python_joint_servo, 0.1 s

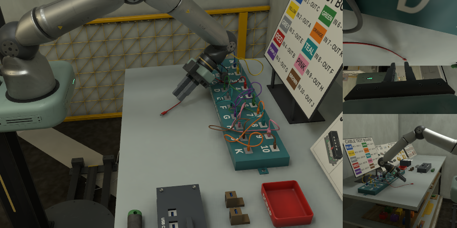R joints 9 62 23 77 -27 97 1, 501 -13 45, -72 -26 -64, 34 -94 0, 24. Torso joints 564. Camera 432 -1041 656, 3 83 -55, 100 -7 -5
arm.servo_j([0.165, 1.082, 0.399, 1.340, -0.468, 1.686, 0.020])
arm.gripper.move(0.024)
torso.move(0.564)

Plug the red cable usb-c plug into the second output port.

arm.servo_j([0.154, 1.066, 0.395, 1.383, -0.510, 1.669, -0.005])
